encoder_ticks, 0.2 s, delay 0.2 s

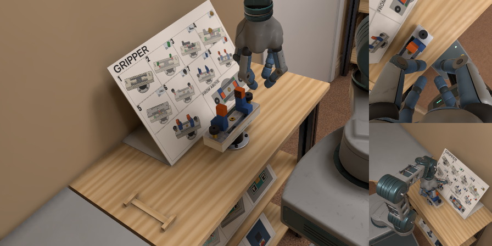R joints 61 -91 -12 129 1 63 -154, 363 -19 199, 1 -1 -100, -100 -7 -1, 30, tips 0 -24 157, 24 0 157, 0 24 157, -24 0 157. Torso joints 583. Base. Camera -123 581 722, 62 -46 -64, -68 -72 -14
2739,1011,1917,3510,2060,2763,291,30,0,-24,157,24,0,157,0,24,157,-24,0,157,583,0,0,2048

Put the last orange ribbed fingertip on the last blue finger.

2820,914,1891,3499,2051,2804,315,30,0,-24,157,24,0,157,0,24,157,-24,0,157,584,0,0,2048
